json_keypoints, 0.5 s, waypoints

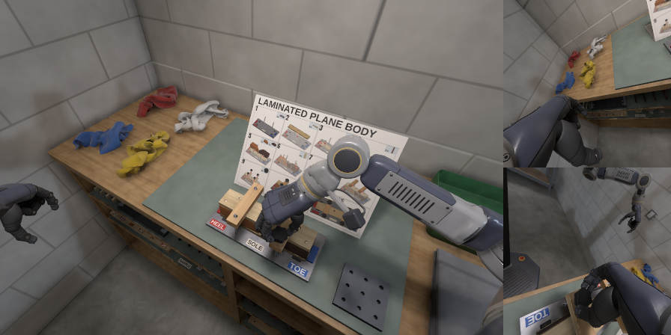R 382 -62 147, 0 -1 -100, -17 98 -1, 28, tips 17 24 125, 24 67 125, 7 67 125, -10 43 56, -22 42 51. L 392 459 182, 0 0 -100, -100 0 0, 44, tips 15 -6 124, 15 -87 125, 6 -44 74, -10 -40 66, -21 -39 59. Base. Head 0 46. Camera 113 0 641, 69 0 -72, 0 -100 0
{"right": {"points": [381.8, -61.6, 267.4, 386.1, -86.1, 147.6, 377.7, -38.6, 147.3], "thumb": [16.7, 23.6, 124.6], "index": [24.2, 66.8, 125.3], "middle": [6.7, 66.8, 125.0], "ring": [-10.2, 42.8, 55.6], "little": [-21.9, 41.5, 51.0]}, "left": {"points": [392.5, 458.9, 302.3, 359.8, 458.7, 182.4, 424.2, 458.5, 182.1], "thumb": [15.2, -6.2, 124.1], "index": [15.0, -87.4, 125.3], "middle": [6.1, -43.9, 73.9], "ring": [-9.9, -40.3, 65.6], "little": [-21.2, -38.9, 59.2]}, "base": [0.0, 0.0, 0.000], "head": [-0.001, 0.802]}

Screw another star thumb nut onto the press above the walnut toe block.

{"right": {"points": [383.9, -62.2, 267.1, 377.0, -77.3, 147.1, 390.5, -46.9, 147.1], "thumb": [17.7, 46.1, 118.4], "index": [22.7, 56.7, 122.6], "middle": [6.2, 55.1, 121.5], "ring": [-10.6, 42.2, 56.0], "little": [-21.2, 40.6, 51.8]}, "left": {"points": [392.7, 459.2, 301.9, 360.0, 458.8, 182.1, 424.5, 458.6, 181.8], "index": [14.9, -87.4, 125.8], "middle": [6.1, -43.9, 74.0], "ring": [-10.0, -40.4, 65.4], "little": [-20.9, -38.9, 59.2]}, "base": [-0.1, 0.0, 0.000]}
